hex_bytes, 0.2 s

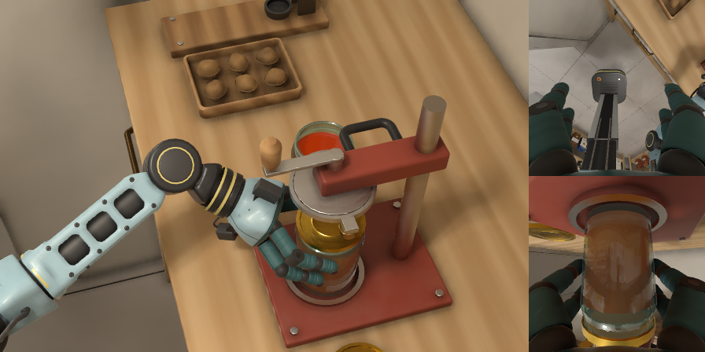R 78 867 577, 88 42 -22, 24 0 97, 74, tips 19 -44 131, 19 46 131, -19 49 131, -19 -43 131. L -348 608 833, 0 100 0, 87 0 -48, 112, tips 19 66 131, 19 -66 131, -19 -66 131, -19 66 131. Camera 954, 0 78 62, 100 0 0

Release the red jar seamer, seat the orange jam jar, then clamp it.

81180880380080080078A800800800800800800800800800800800800800800800800800800000800800800800800800800800800800800800
